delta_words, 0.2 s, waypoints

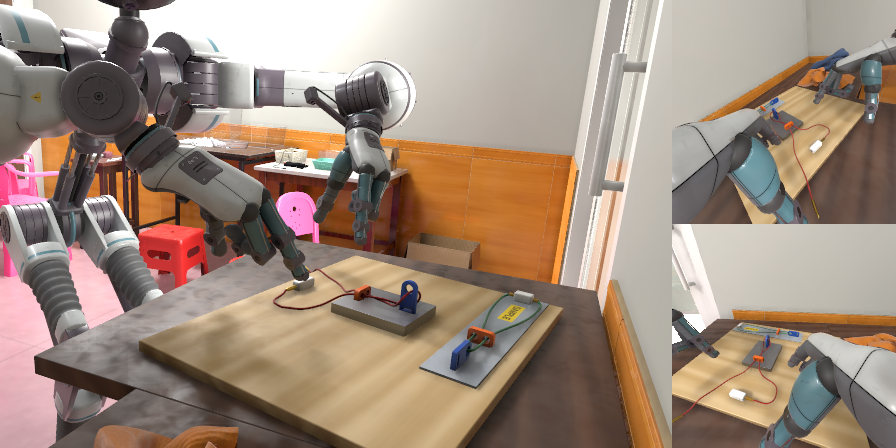R -90 212 666, 28 87 40, 83 0 -57, 83, tips 22 -12 152, 21 129 153, 9 54 93. L 22 207 855, -30 94 -17, -49 0 87, 83, tips 22 14 152, 22 -124 154, 9 -55 93. Base. Camera 1078, 1 24 97, 100 -6 0

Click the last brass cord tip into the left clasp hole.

R right 0 open 3t500497499i500500500m500500500 L tipaway 0 open 1t500500500i500495498m500500500 B500500500
